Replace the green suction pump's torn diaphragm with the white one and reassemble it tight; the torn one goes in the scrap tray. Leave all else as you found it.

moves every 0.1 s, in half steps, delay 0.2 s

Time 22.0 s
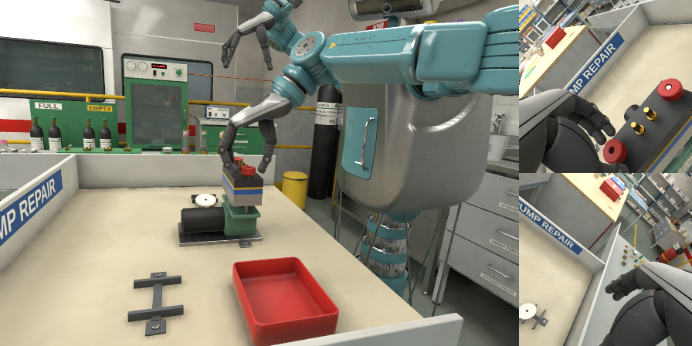C514 R491479467500600500401500488096t515488623i521606624m504606625e515444543 L497531390500600500599500514036t515479624i524428625m506428625e572484339

L458502516
L455500508
L461500492t501496500
L473500473t500494500
L490500461t498493499
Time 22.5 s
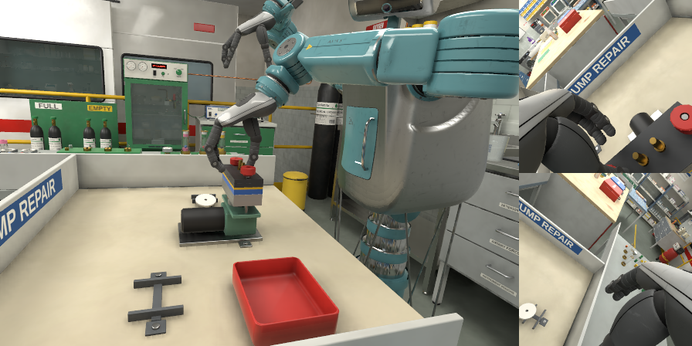C514 R491479468500600500401500488096t515488623i521606624m504606625e515444543 L488531392500600500596500528040t517483625i524428625m506428625e561485344

L509500457t495494499
L527502465t493498500
L538504486t493503500
L538504505t495506501
L528502526t497509501e500494500
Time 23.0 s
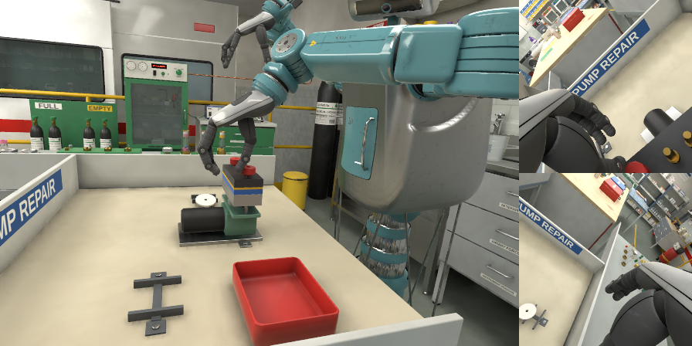C514 R491479467500600500401500488096t515488623i521606624m504606625e515444543 L490531385499600500596500528027t514470623i524428625m506428625e568485341

L514502538t500511502
L495500541t504510502
L476500535t509506501
L464500516t511499501
L463500493t510493500
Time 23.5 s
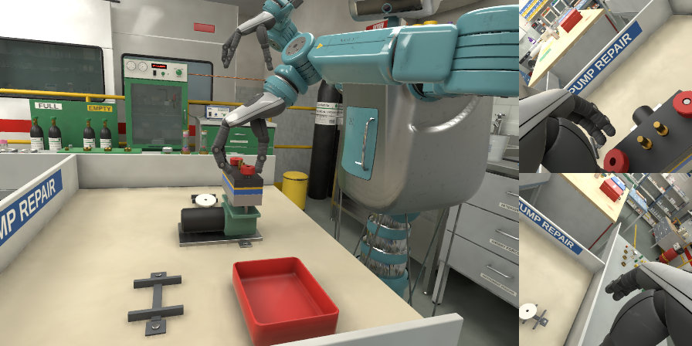C514 R491479467500600500401500488096t515488623i521606624m504606625e515445543 L493531391500600500596500528043t507486624i524428625m506428625e566484342

L475500474t505492500
L491500462t501493499
L511500461t497496499
L527502468t495500500
L538504486t494504501
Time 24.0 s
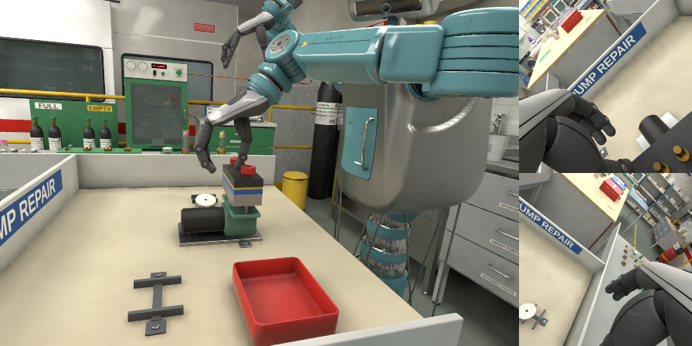C514 R491479468500600500401500488096t515488623i521606624m504606625e515445543 L486531387500600500596500528033t522476624i524428625m506428625e563485343

L541504508t496507501
L541502532t498508501
L533502541500508500500t501507501
L518502528500524500500t502503501
L506502508500534500500t502500500
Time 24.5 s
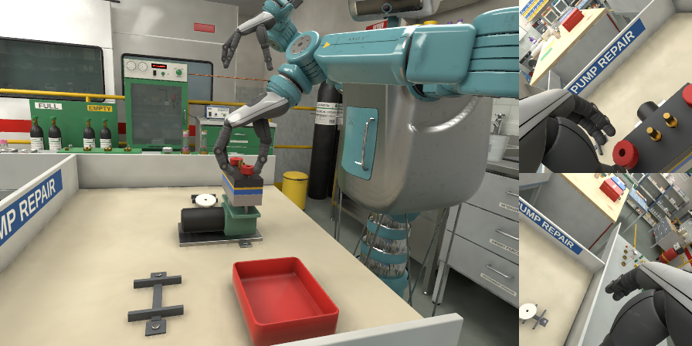C514 R491479467500600500401500488096t515488623i521606624m504606625e515445543 L496531388500600500596500527036t513479624i524428625m506428625e569485340

L500500500500522500500t501498500
L500498500500508500500
hold
hold
Lt500496500i500504500m501504500
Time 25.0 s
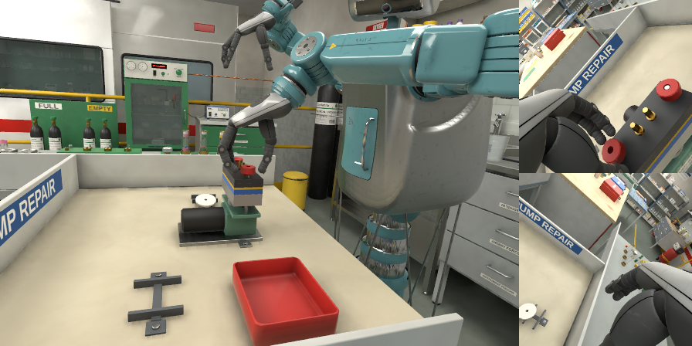C514 R491479467500600500401500488096t515488623i521606624m504606625e515445543 L497531391499600500599501510036t515479625i524428625m506428625e572485339

Lt500494500i500505500m501505500
Li500505500
Lt500495500i500505500m500505500
Lt500495500i500505500m500505500
Lt500495500i500505500m500505500
Lt500499500i500501500m500501500
